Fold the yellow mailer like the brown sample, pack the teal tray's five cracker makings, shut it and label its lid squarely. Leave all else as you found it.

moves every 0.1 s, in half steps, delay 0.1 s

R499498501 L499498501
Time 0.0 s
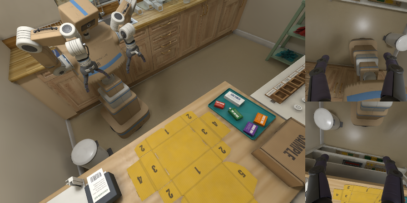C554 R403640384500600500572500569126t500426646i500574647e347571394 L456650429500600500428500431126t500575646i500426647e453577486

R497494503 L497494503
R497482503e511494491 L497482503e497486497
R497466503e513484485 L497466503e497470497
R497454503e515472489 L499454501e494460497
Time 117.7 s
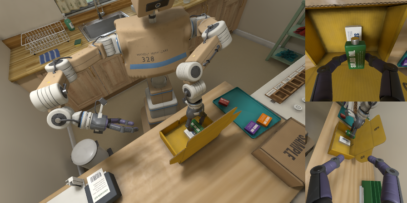C554 R469620300586550507542437434056t500463646i500536647e395588352 L538663317513597479585500553037t500527646i500473646e557581377

L508544500
L503554503
L500552503500500500500
L502548504
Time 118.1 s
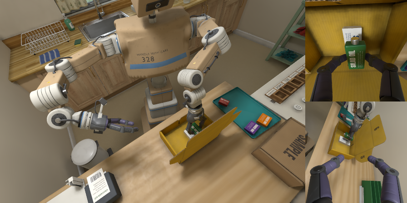C554 R469620300586550507542437434056t500463646i500536647e395588352 L539672317513597479585500553037t500527646i500473646e558587375

L503534505
L503522505
L502510504
L502502504
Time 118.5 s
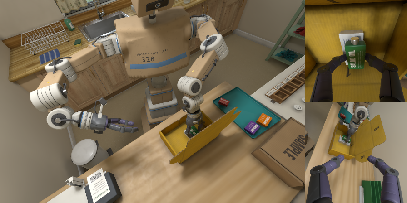C554 R469620300586550507542437434056t500463646i500536647e395588352 L539681317513597479585500553037t500527646i500473646e557593374

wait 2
Lt500492498i500511497
Lt500497499i500504499
Lt500501500i500499500
Lt500503500i500497500
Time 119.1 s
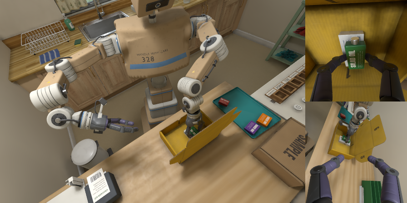C554 R469620300586550507542437434056t500463646i500536647e395588352 L539682317513597479585500553038t500527646i500472646e557594374

Lt500505500i500495500
Lt500506500i500494500
Li500496500
Lt500502500
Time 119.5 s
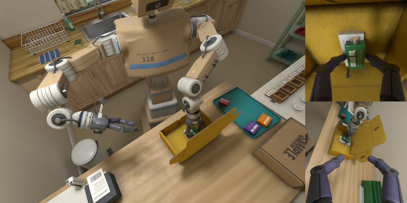C554 R469620300586550507542437434056t500463646i500536647e395588352 L539682317513597479585500553047t500532646i500468646e557594374

hold
hold
L502492504
L502466504
L502436504
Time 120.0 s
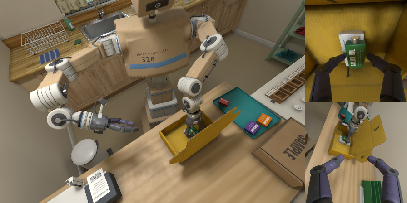C554 R469620300586550507542437434056t500463646i500536647e395588352 L539679317513597479585500553051t500534646i500466646e557592374

L506416508e496448510
L514412515501498501500
L542436540504492504500
L569468567507488507500e595458520
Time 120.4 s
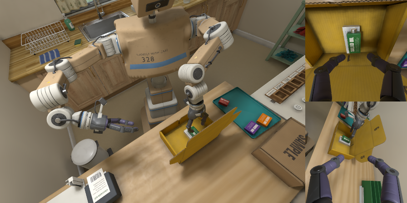C554 R468620300586550507542437434056t500463646i500536647e395588352 L540663318513597480584500554051t500534646i500466646e559582376

L588490584509486508500e612464531
L594498593510482509500e617480538
L597506595510482509500e616496545
L594514593510482509500
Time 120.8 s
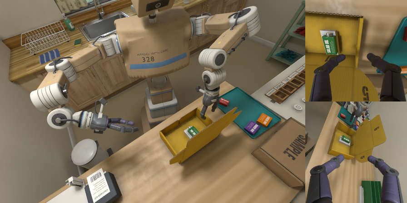C554 R469620300586550507542437434056t500463646i500536647e395588352 L562661339508599487576502565051t500534646i500466646e590574386

L593524591512482508500
L593528591512482508500
L593534591512482508500
L588534587510484507500e576526568
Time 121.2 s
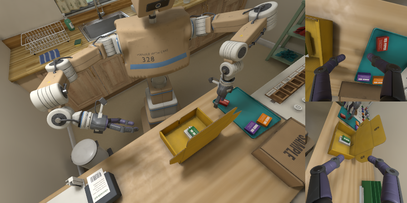C554 R469620300586550507542437434056t500463646i500536647e395588352 L581668358503600495567502575051t500534646i500466646e612579400

L572528573509486505500
L553520555507490504500
L529510531
L508500510501498499500
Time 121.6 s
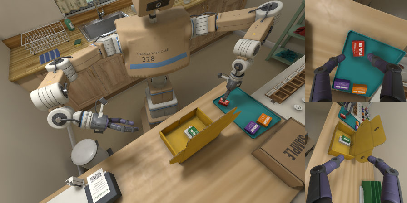C554 R469620300586550507542437434056t500463646i500536647e395588352 L593673370500600499561501579051t500534646i500466646e622583411

hold
hold
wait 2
L497498500
hold
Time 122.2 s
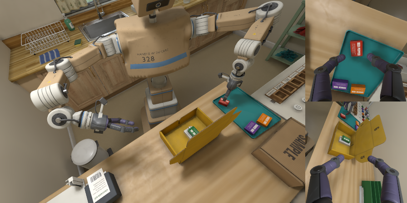C554 R469620300586550507542437434056t500463646i500536647e395588352 L593673370500600500561500580051t500534646i500466646e622583411

L497496500
hold
hold
hold
L500522503t500502500i500498500
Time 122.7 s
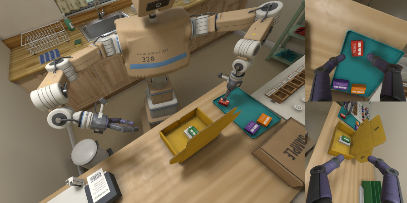C554 R469620300586550507542437434056t500463646i500536647e395588352 L593672369500600500561500579051t500534646i500466646e621583410

L503546503
L503552503
L500544503
L500542503
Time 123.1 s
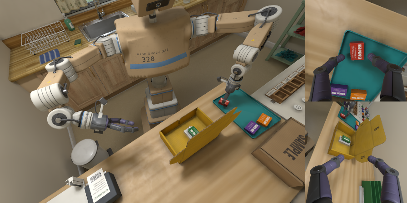C554 R469620300586550507542437434056t500463646i500536647e395588352 L593680369500600500561500579054t500536646i500465646e621587409

L500534503
L499518501
L500504503500500500500
hold
